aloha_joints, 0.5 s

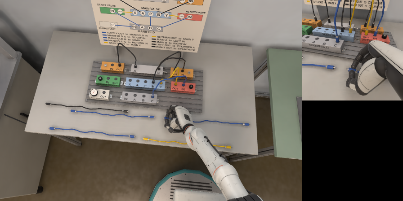R joints -19 10 134 -39 -13 85, 549 257 17, 1 52 -86, 99 -11 -6, 0, tips 25 52 154, 26 80 156, 9 62 90, -14 58 81, -31 59 73. Torso joints 469. Base. Camera 236 308 1230, 32 3 -95, 10 -100 0
[-0.330, 0.181, 2.345, -0.683, -0.230, 1.480, 0.00, 0.025, 0.052, 0.154, 0.026, 0.080, 0.156, 0.009, 0.062, 0.090, -0.014, 0.058, 0.081, -0.031, 0.059, 0.073, 0.469, 0.000, 0.000, 0.000]

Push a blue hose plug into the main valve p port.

[-0.627, 0.024, 2.254, -0.899, 0.220, 1.415, 0.00, 0.027, 0.074, 0.142, 0.030, 0.060, 0.144, 0.009, 0.064, 0.088, -0.014, 0.061, 0.079, -0.031, 0.060, 0.073, 0.469, 0.000, 0.000, 0.000]
